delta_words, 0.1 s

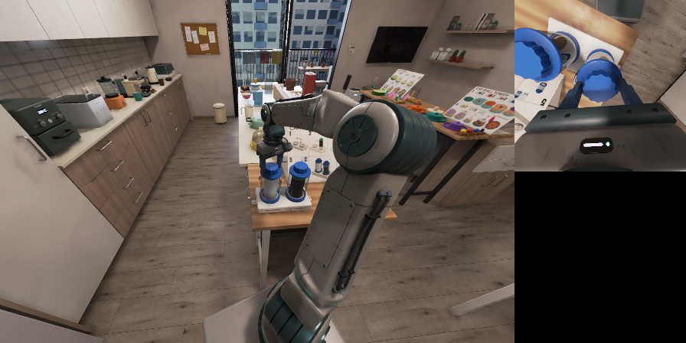R 56 422 541, 1 100 0, -85 1 -53, 68. Base. Camera 622, 0 63 78, 100 0 0

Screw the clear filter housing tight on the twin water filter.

R right 1 away 1 ccw 29 B500500500
